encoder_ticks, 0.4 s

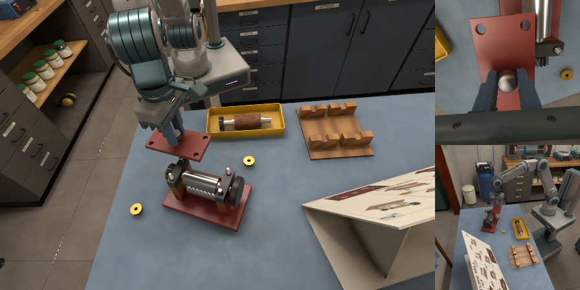R joints 23 25 11 86 -5 69 -61, 575 -140 167, 0 -1 -100, 76 -65 1, 23. Torso joints 459. Camera 947 -120 548, -62 11 -77, 32 94 -12
2307,2329,2170,3031,1989,2835,1356,23,459

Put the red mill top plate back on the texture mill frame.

2248,2456,2171,2812,1970,2925,1400,13,460
